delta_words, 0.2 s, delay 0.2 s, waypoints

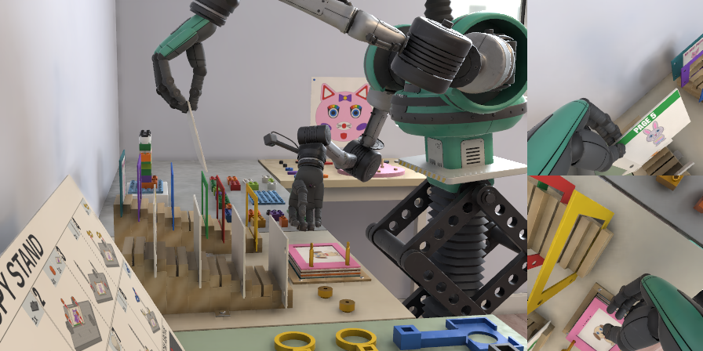R 84 317 1294, -1 33 -95, -20 93 32, 13, tips 15 33 125, 22 61 126, 4 61 125, -13 61 122, -27 63 109. L -121 60 998, 16 98 6, 99 -16 2, 0, tips 16 -40 124, 20 -54 125, 5 -52 125, -13 -50 121, -28 -50 109. Base. Camera 391, 0 17 98, 100 -1 0

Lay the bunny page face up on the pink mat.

R left 17 up 48 near 4 tipnear 10 ccw 3 tipleft 14 close 1t500500500i500500500m500500500r500500500l500501500 L right 71 down 43 away 63 tipaway 3 tipright 13 open 1t501485495i500508497m500504499r501501500l500500500 B501500500
